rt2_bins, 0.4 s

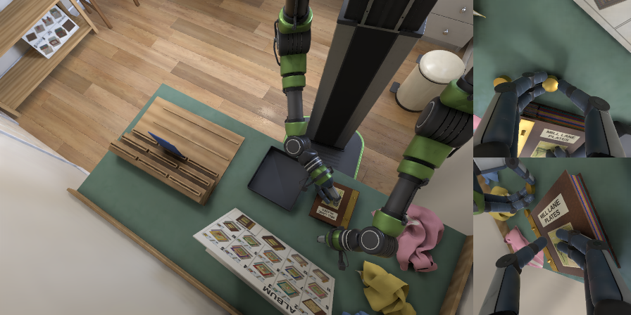R 423 49 59, 40 58 -71, -39 -59 -70, 13, tips 0 -16 146, 12 14 147, -12 14 147. L 556 91 17, 0 0 -100, 21 -98 0, 15, tips 0 16 145, 12 -16 146, -12 -16 147. Base. Camera 677 -95 1011, -29 -23 -93, -36 92 -12

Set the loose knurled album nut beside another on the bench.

0 128 128 144 128 128 128 190 128 128 128 128 128 128 128 127 128 129 128 128 128 128 128 226 128 136 130 128 122 130 128 121 130 128 128 128
